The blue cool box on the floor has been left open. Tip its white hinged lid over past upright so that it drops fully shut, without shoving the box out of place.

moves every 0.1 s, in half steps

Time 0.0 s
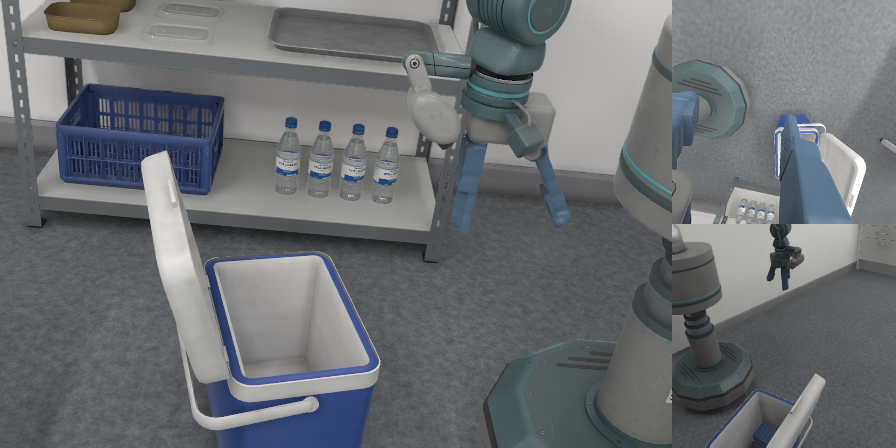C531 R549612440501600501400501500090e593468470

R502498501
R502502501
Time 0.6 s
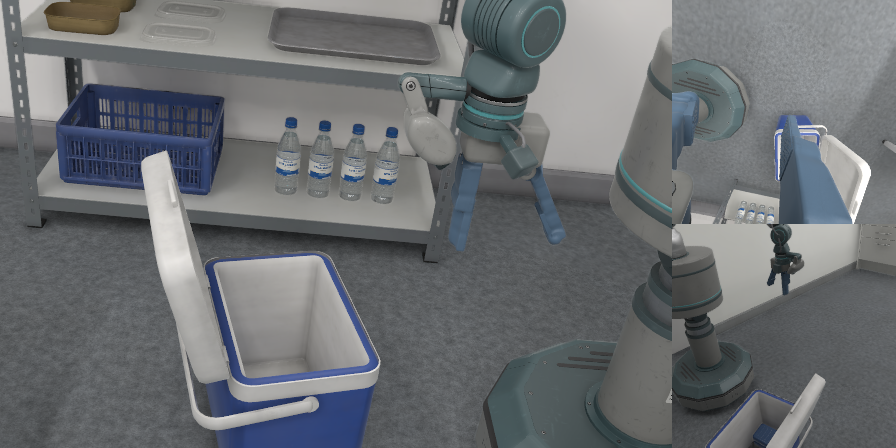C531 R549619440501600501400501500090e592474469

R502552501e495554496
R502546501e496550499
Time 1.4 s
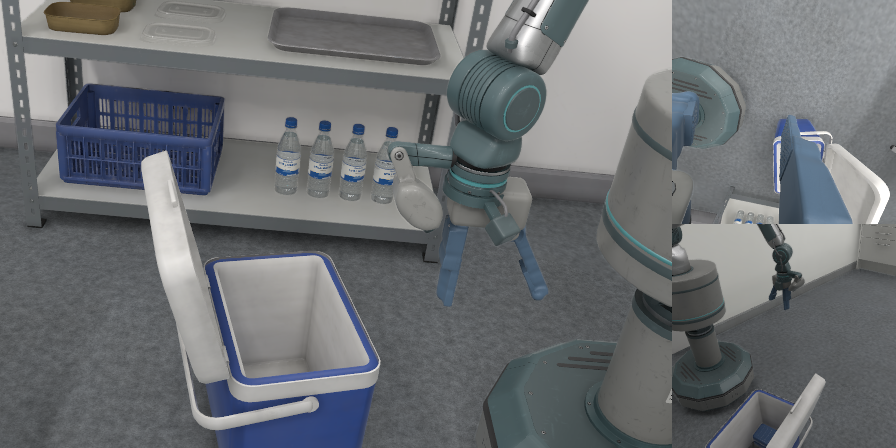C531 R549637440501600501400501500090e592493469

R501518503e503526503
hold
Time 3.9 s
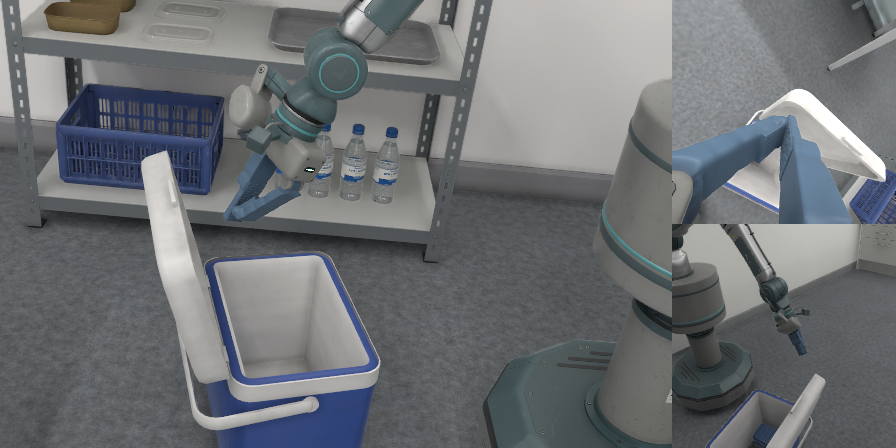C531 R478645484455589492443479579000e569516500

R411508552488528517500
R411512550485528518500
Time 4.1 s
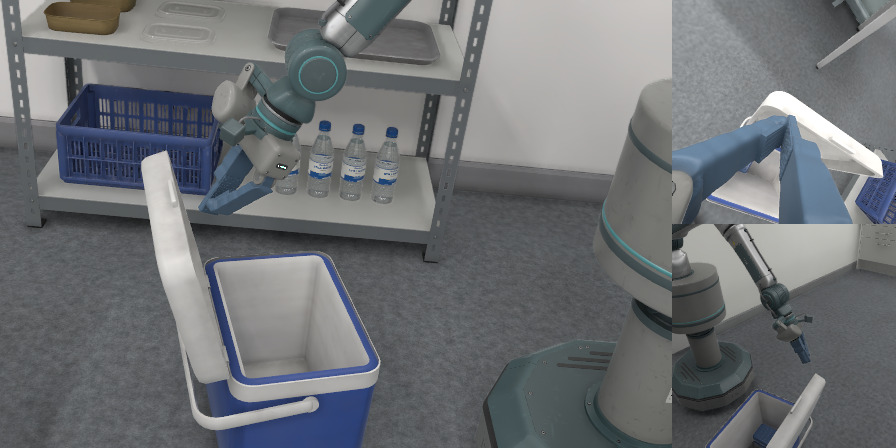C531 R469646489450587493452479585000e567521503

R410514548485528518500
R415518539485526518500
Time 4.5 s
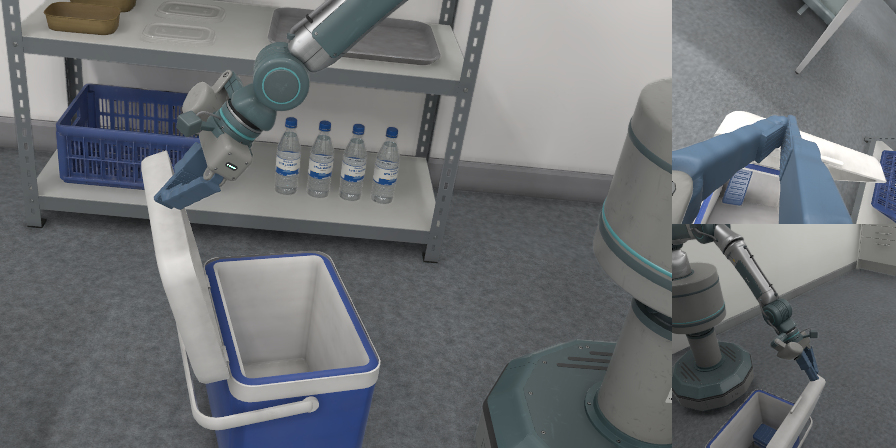C531 R451650498440580494471485594000e563536508

R462510513488516511500
R482504504
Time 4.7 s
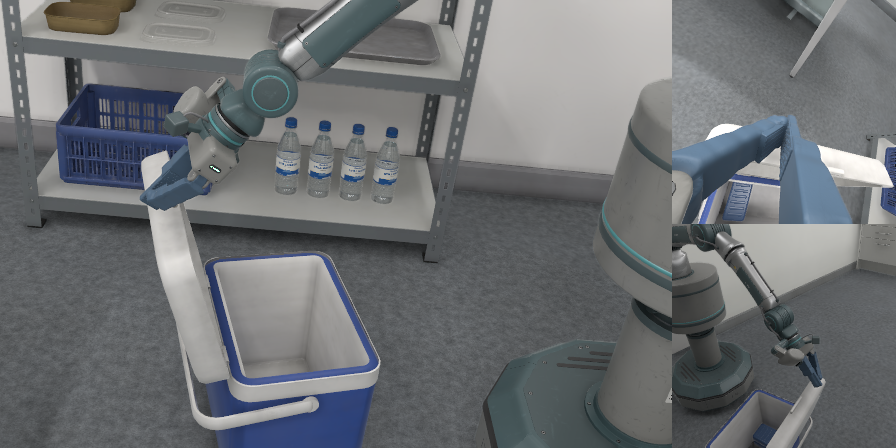C531 R447651499437577495477488596000e562541508

hold
hold
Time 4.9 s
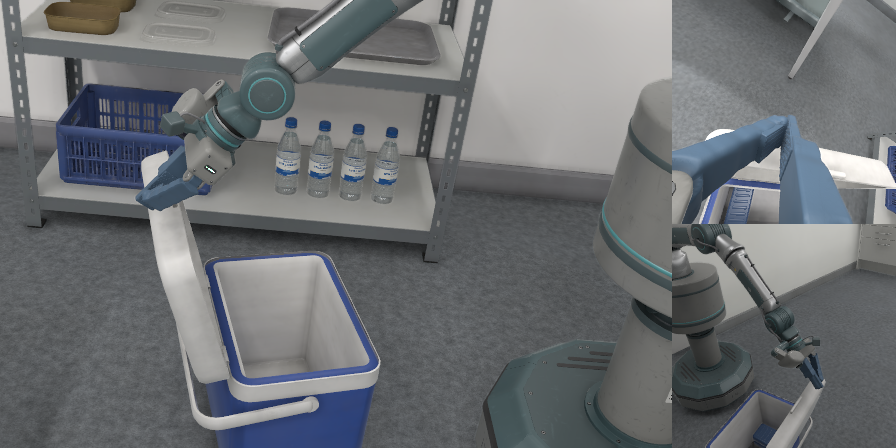C531 R446651499436577495478489597000e562542509

hold
R502498501
R500500500
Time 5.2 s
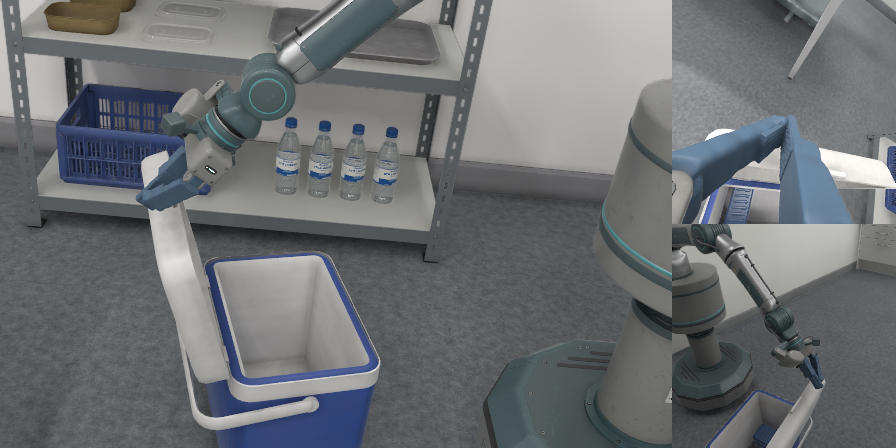C531 R446652499436577495478488597000e562542509

R494510498
R485524495
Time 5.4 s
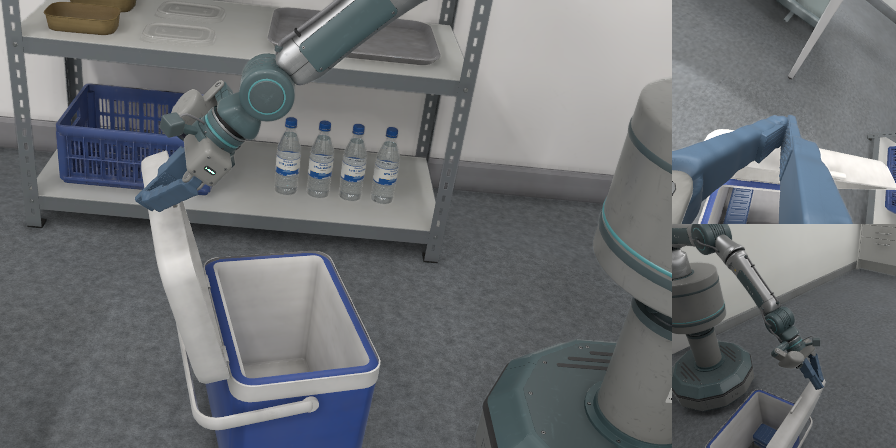C531 R445652499436577495478488597000e562544509

R473544491499500502500
R470556490
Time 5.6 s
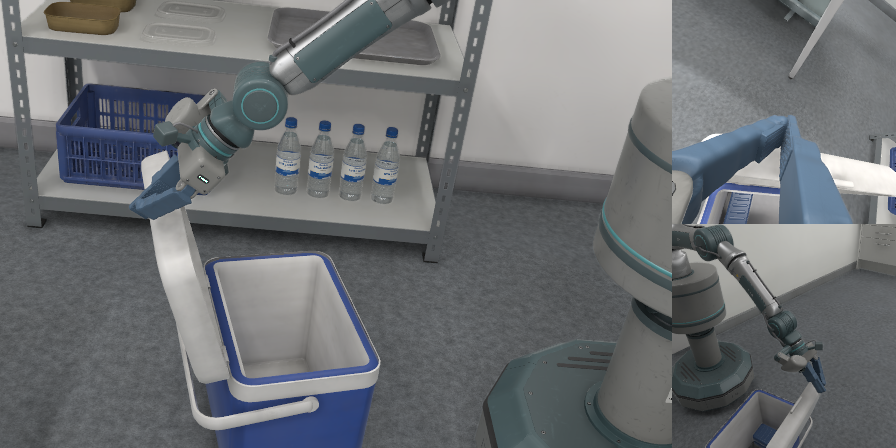C531 R443656498436577495478489597000e561551508

R489556494
R510540501
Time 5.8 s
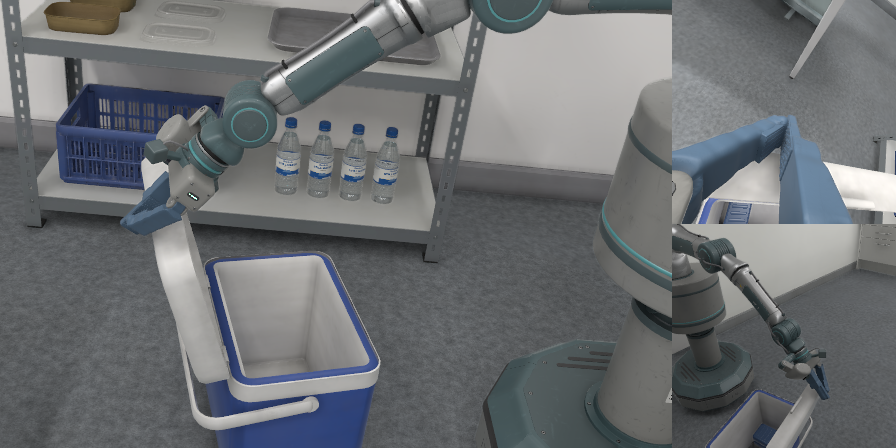C531 R441663498436577495478489597000e561561508

R532512511
R547490516
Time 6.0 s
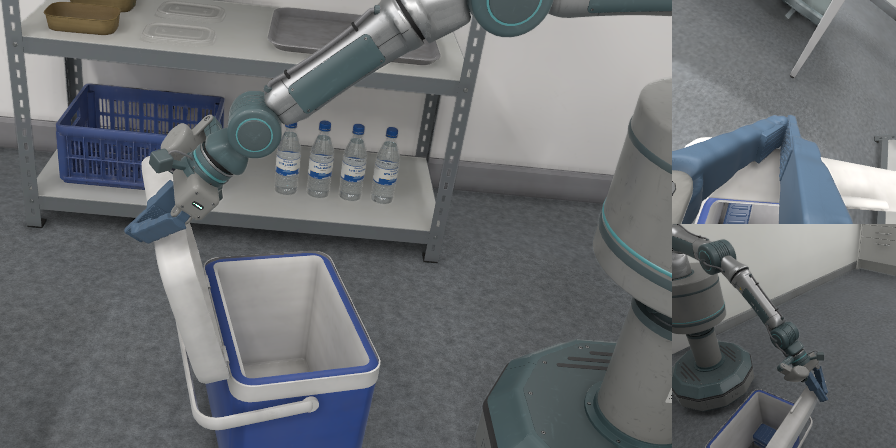C531 R442665498435576494478489597000e561559508

R569484521503502499500
R578486524
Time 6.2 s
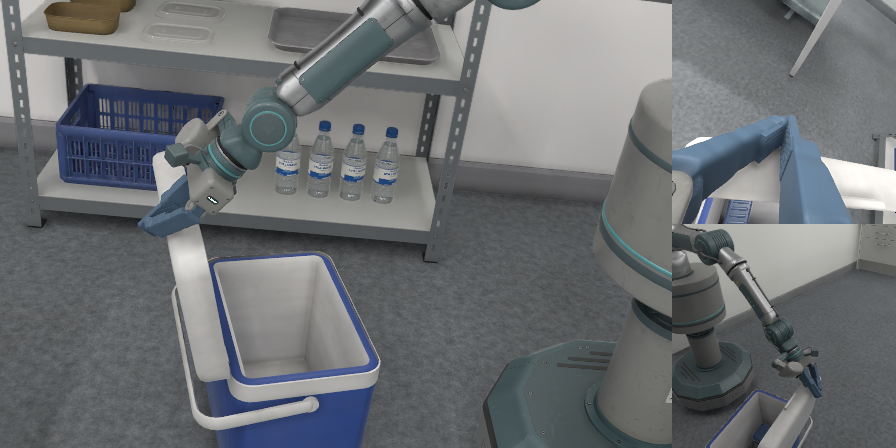C531 R448662500435576495479488597000e561549509

R588488528
R594492528
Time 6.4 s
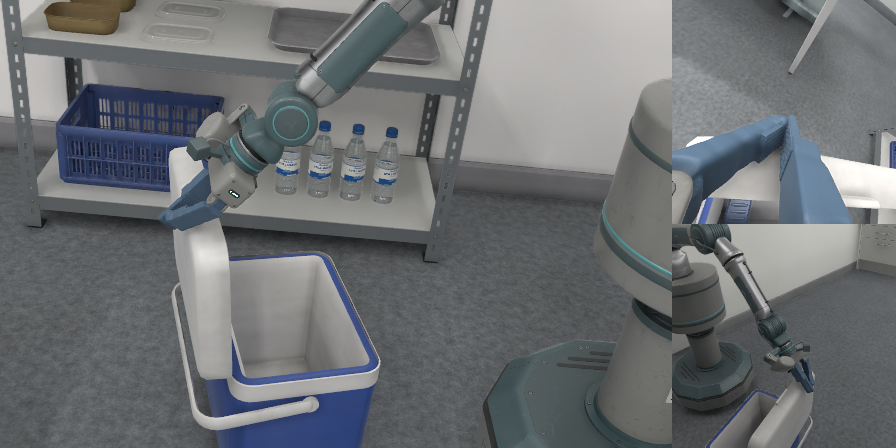C531 R456660502435576496479487597000e562540509

R598498529503500497500
R595504530
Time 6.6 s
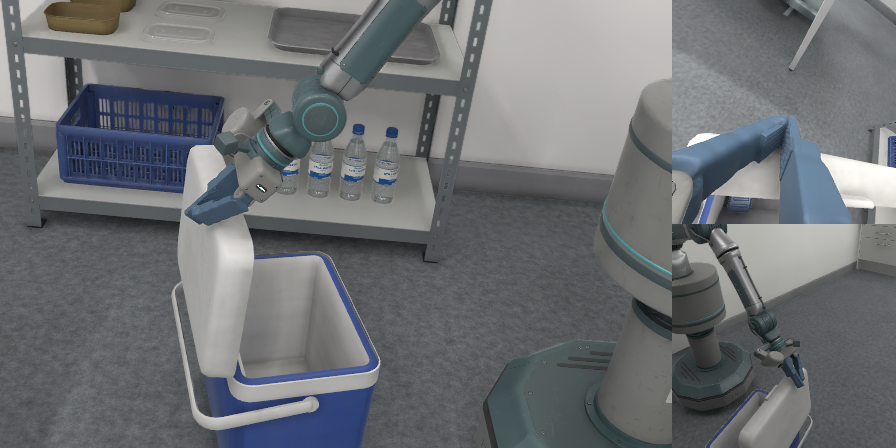C531 R465658505435576496479487597000e563532511

R595510530
R595516530503502499500
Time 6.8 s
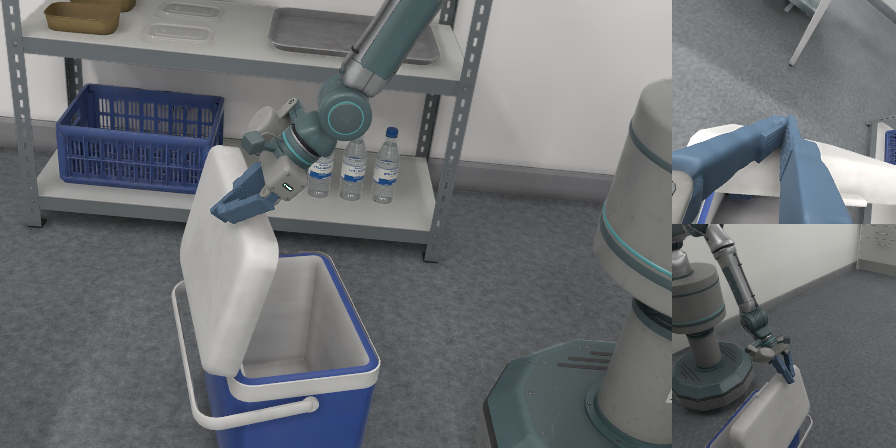C531 R474659508435576497479487597000e564527512

R592514527
R589506524504500499500
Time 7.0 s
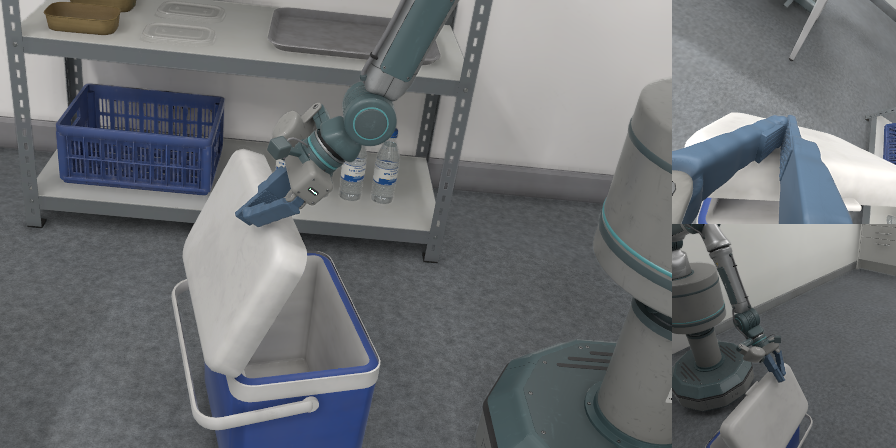C531 R483661510435576498480486597000e565525513

R579480522
R566450518503500499540
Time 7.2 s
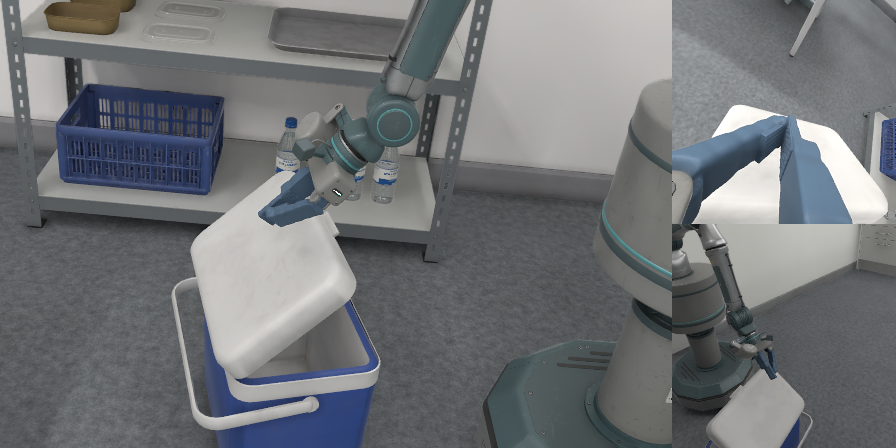C531 R492660513435576498479485597000e566521515

R548420514502502501540
R535412510503502499540
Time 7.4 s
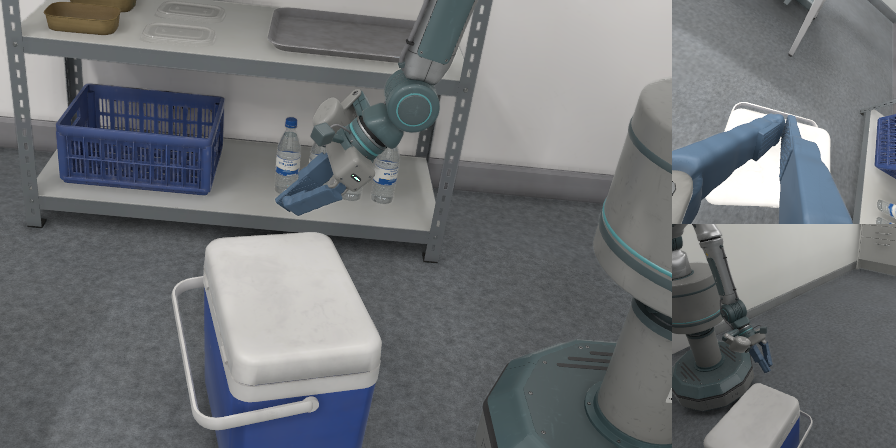C531 R496655514435576499480484597002e569513515

R523424506501500498540
R516446503501500498540
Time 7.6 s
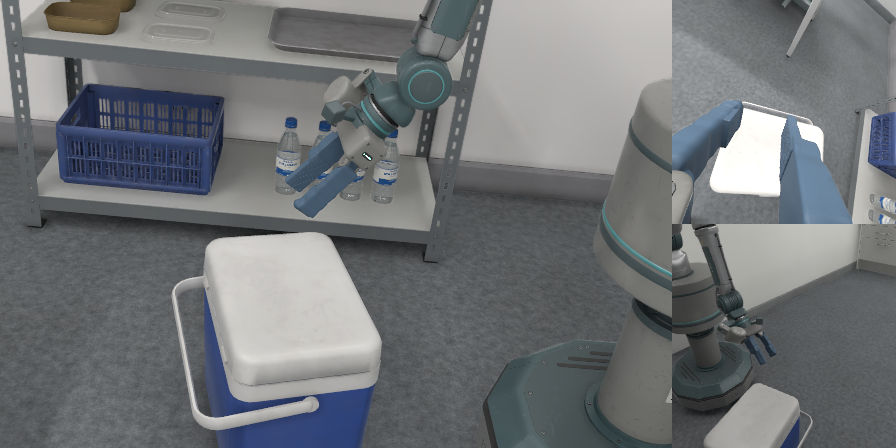C531 R499645515435576499480484597051e573506516

R508474503500500500539
hold
